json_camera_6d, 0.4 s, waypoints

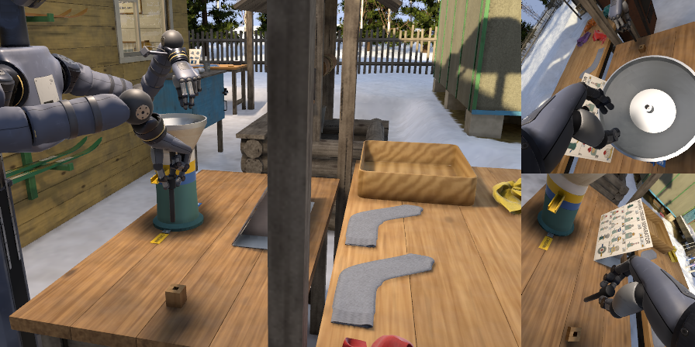R -216 20 1098, 1 96 29, 52 -25 82, 14, tips 14 33 124, 24 61 125, 6 63 125, -10 42 56, -22 42 51. L -246 -226 1498, 6 95 32, -48 -25 84, 34, tips 15 -22 124, 23 -72 126, 6 -71 125, -10 -40 66, -21 -40 59. Base. Camera 614, -1 -96 -29
{"right": {"position": [-0.216, 0.020, 1.098], "rotation": [-0.857, -0.143, 0.496, 0.516, -0.250, 0.819], "gripper": 0.014, "thumb": [0.014, 0.033, 0.124], "index": [0.024, 0.061, 0.125], "middle": [0.006, 0.063, 0.125], "ring": [-0.010, 0.042, 0.056], "little": [-0.022, 0.042, 0.051]}, "left": {"position": [-0.246, -0.226, 1.498], "rotation": [-0.875, 0.199, -0.441, -0.480, -0.253, 0.840], "gripper": 0.034, "thumb": [0.015, -0.022, 0.124], "index": [0.023, -0.072, 0.126], "middle": [0.006, -0.071, 0.125], "ring": [-0.010, -0.040, 0.066], "little": [-0.021, -0.040, 0.059]}, "base": [0.000, 0.000, 0.000]}

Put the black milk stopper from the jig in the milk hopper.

{"right": {"position": [-0.228, -0.065, 1.151], "rotation": [-0.857, -0.146, 0.494, 0.515, -0.251, 0.820], "gripper": 0.000, "thumb": [0.016, 0.048, 0.119], "index": [0.022, 0.052, 0.122], "middle": [0.006, 0.057, 0.122], "ring": [-0.010, 0.042, 0.057], "little": [-0.021, 0.042, 0.051]}, "left": {"position": [-0.193, -0.244, 1.571], "rotation": [-0.875, 0.201, -0.440, -0.481, -0.255, 0.839], "gripper": 0.034, "thumb": [0.015, -0.022, 0.124], "index": [0.023, -0.072, 0.126], "middle": [0.006, -0.071, 0.125], "ring": [-0.010, -0.040, 0.065], "little": [-0.021, -0.040, 0.059]}, "base": [0.000, 0.000, 0.000]}
